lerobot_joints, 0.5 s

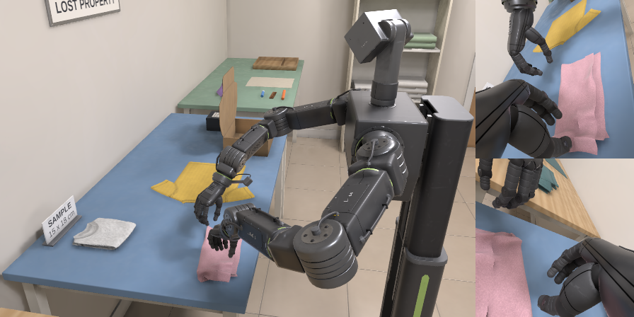R joints 70 24 -88 95 55 -46 24, 522 49 108, 5 5 -100, 59 81 7, 24, tips 12 21 104, 18 58 105, 3 58 105, -10 58 102, -23 60 92. L joints 68 69 -92 121 69 -34 3, 442 185 106, 4 -5 -100, -61 79 -6, 24, tips 13 -21 104, 17 -58 105, 3 -58 105, -11 -58 102, -23 -60 92. Torso joints 753. Base. Camera 247 1091 821, 16 -89 -42, -98 -17 -1
{"right_j1.pos": 69.8, "right_j2.pos": 24.5, "right_j3.pos": -88.3, "right_j4.pos": 95.0, "right_j5.pos": 54.9, "right_j6.pos": -46.4, "right_j7.pos": 24.1, "right_grip.pos": 30, "right_thumb_x.pos": 12.3, "right_thumb_y.pos": 21.0, "right_thumb_z.pos": 104.4, "right_index_x.pos": 17.7, "right_index_y.pos": 57.8, "right_index_z.pos": 105.2, "right_middle_x.pos": 3.3, "right_middle_y.pos": 57.8, "right_middle_z.pos": 105.5, "right_ring_x.pos": -10.2, "right_ring_y.pos": 58.2, "right_ring_z.pos": 102.0, "right_little_x.pos": -23.1, "right_little_y.pos": 59.9, "right_little_z.pos": 91.9, "left_j1.pos": 67.9, "left_j2.pos": 69.1, "left_j3.pos": -91.6, "left_j4.pos": 120.6, "left_j5.pos": 69.0, "left_j6.pos": -34.5, "left_j7.pos": 3.1, "left_grip.pos": 30, "left_thumb_x.pos": 12.7, "left_thumb_y.pos": -21.1, "left_thumb_z.pos": 104.0, "left_index_x.pos": 17.5, "left_index_y.pos": -58.0, "left_index_z.pos": 105.2, "left_middle_x.pos": 3.3, "left_middle_y.pos": -57.7, "left_middle_z.pos": 104.9, "left_ring_x.pos": -10.6, "left_ring_y.pos": -58.4, "left_ring_z.pos": 102.4, "left_little_x.pos": -22.9, "left_little_y.pos": -59.6, "left_little_z.pos": 91.7, "t1.pos": 753.1, "forward.pos": 0.0, "left.pos": 0.0, "turn_left.pos": 0.0}

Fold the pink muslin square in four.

{"right_j1.pos": 64.9, "right_j2.pos": 31.9, "right_j3.pos": -84.0, "right_j4.pos": 108.7, "right_j5.pos": 35.7, "right_j6.pos": -60.7, "right_j7.pos": 51.9, "right_grip.pos": 31, "right_thumb_x.pos": 12.3, "right_thumb_y.pos": 20.6, "right_thumb_z.pos": 105.0, "right_index_x.pos": 17.6, "right_index_y.pos": 58.2, "right_index_z.pos": 105.5, "right_middle_x.pos": 3.3, "right_middle_y.pos": 58.0, "right_middle_z.pos": 105.6, "right_ring_x.pos": -10.2, "right_ring_y.pos": 58.2, "right_ring_z.pos": 102.0, "right_little_x.pos": -23.1, "right_little_y.pos": 60.1, "right_little_z.pos": 91.9, "left_j1.pos": 62.7, "left_j2.pos": 68.7, "left_j3.pos": -85.9, "left_j4.pos": 126.6, "left_j5.pos": 43.9, "left_j6.pos": -43.5, "left_j7.pos": 39.0, "left_grip.pos": 30, "left_thumb_x.pos": 12.9, "left_thumb_y.pos": -21.0, "left_thumb_z.pos": 103.9, "left_index_x.pos": 17.3, "left_index_y.pos": -58.0, "left_index_z.pos": 105.1, "left_middle_x.pos": 3.2, "left_middle_y.pos": -57.8, "left_middle_z.pos": 104.8, "left_ring_x.pos": -10.5, "left_ring_y.pos": -58.1, "left_ring_z.pos": 102.4, "left_little_x.pos": -23.3, "left_little_y.pos": -60.0, "left_little_z.pos": 91.7, "t1.pos": 753.4, "forward.pos": 0.0, "left.pos": 0.1, "turn_left.pos": 0.0}
